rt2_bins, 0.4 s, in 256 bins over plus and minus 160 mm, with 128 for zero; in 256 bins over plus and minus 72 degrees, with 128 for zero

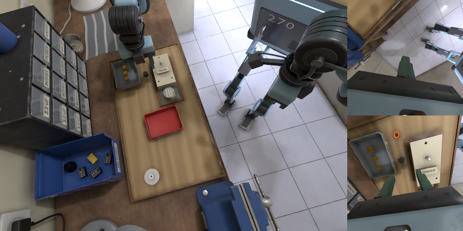R 503 -373 986, 2 0 -100, -79 61 -1, 57. L 426 55 1086, 0 0 -100, -100 -4 0, 0. Base. Camera 720 6 1532, -22 -28 -93, -61 79 -9

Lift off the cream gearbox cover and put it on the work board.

0 96 165 116 128 128 129 124 128 128 128 128 128 128 255 128 128 128
